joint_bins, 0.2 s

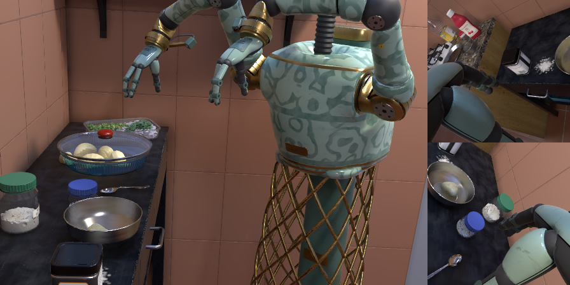R joints 147 -5 -85 124 -104 78 62, 269 -372 263, 2 -1 -100, 100 2 2, 81, tips 13 -10 103, 18 89 104, 3 90 105. L joints 144 6 79 94 107 80 -94, 358 -35 331, 0 0 -100, -100 0 0, 81, tips 13 10 103, 18 -89 104, 3 -89 105. Torso joints 656. Camera 1154 561 559, -74 -59 -31, -63 77 6

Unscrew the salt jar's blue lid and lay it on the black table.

127 135 142 125 146 124 110 255 128 128 128 128 128 128 128 128 128 128 128 128 128 128 128 128 255 128 128 128 128 128 128 128 128 128 128
